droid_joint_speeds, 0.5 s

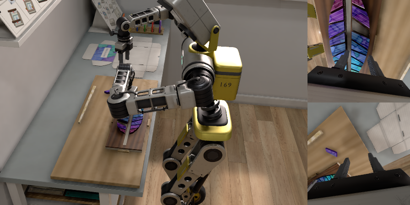R joints 99 74 -105 106 91 -83 -126, 404 -366 151, 0 0 -100, -38 -93 0, 56. L joints 76 7 -94 96 -104 86 -12, 361 -46 76, 1 1 -100, 98 -21 0, 56. Torso joints 429. Base. Camera 180 1257 1097, 3 -80 -60, -100 -6 3

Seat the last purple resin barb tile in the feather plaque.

[-0.19, -0.60, -0.10, -0.19, -0.06, 0.28, 0.89, 0.49, 0.12, 0.77, 0.08, 0.57, 0.12, 0.05, -0.23, 0.49, -0.001, 0.000, 0.000, 0.000]
